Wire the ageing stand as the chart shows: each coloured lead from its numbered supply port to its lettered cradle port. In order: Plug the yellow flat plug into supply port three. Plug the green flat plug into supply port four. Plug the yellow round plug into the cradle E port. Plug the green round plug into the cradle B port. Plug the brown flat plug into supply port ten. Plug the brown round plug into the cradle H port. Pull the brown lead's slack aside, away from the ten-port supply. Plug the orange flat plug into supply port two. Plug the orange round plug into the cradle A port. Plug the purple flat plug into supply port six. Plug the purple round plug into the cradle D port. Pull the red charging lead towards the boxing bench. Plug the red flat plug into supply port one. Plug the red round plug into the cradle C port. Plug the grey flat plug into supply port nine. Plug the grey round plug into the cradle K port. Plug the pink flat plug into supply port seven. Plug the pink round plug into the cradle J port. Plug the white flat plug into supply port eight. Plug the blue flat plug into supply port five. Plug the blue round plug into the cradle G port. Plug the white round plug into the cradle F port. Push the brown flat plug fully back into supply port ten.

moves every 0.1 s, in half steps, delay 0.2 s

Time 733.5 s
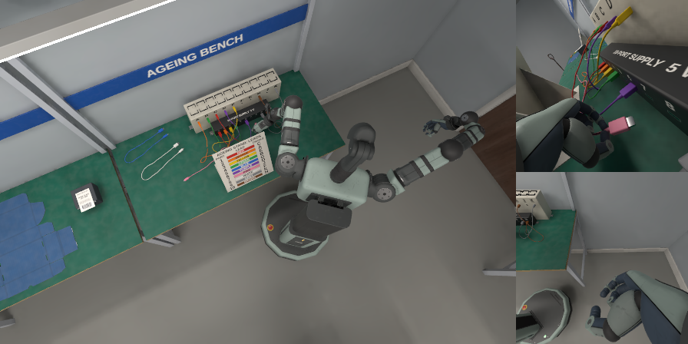C573 R716842414445570455503556583010t515524591i514556592m505536562r492534555e698778366 L505921455487598513583504555000t512469590i517457592m505462553r492463548e547813435

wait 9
L495498505503492497500
L491498513505484495500
L489498513506478490500
L491500513508472490500
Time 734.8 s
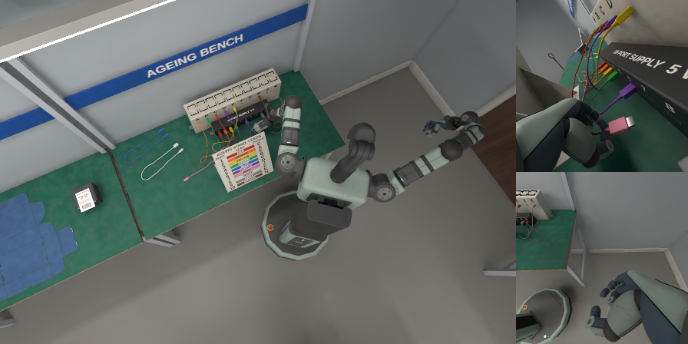C573 R716842414445570455503556583010t515524591i514556592m505536562r492534555e698778366 L505920456487598513582503558000t512469590i517457592m505462553r492463548e546813435

L493500512508474490500
L491500513506480492500
L491498515505488497500
L492498510
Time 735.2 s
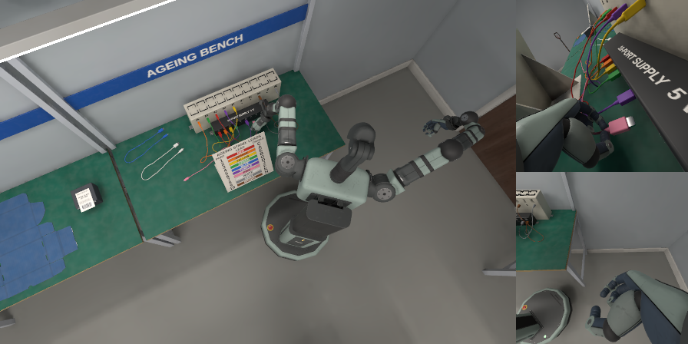C573 R715842414445570455503556583010t515524591i514556592m505536562r492534555e698778366 L503920459492598517568493573000t512469590i517457592m505462553r492463548e537813435

L495500505
L498500500500500498500
hold
hold
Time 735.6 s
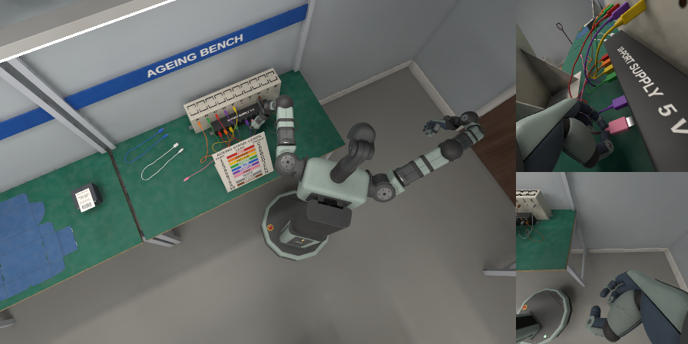C573 R715842414445570455503556583010t515524591i514556592m505536562r492534555e698778366 L502920462492598518565491575000t512469590i517457592m505462553r492463548e536814435

hold
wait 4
L498498500500498502500
L497498503
L495500505
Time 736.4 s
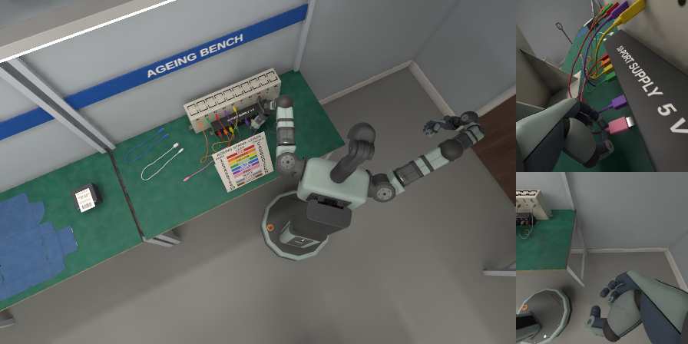C573 R715842414445570455503556583010t515524591i514556592m505536562r492534555e698778366 L502920462492598518565491576000t512469590i517457592m505462553r492463548e536814436

L494500508
L494500508
L492498510
L491498515t503494497
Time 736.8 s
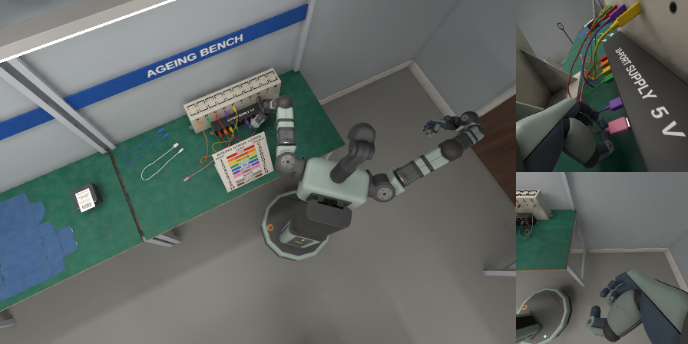C573 R715842414445570455503556583010t515524591i514556592m505536562r492534555e698778366 L501920463492598518565492576000t512469590i517457592m505462553r492463548e536815435

L488498519t503493497i501508495
L485498524t504492496m500500499r500500499
L484498527t505491496i502509494
L487498522t505490495i502510493
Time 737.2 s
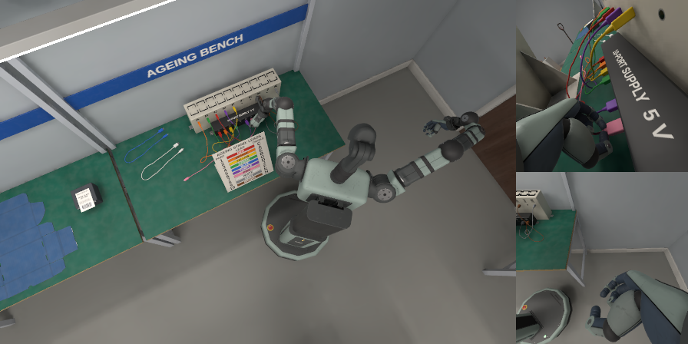C573 R716842413445570455503556583010t515524591i514556592m505536562r492534555e698778366 L500920465492598517565492576000t510468590i516457592m505462553r492463548e536817435

Lt506490495i503511493
L495496505
L499498496
L502500491
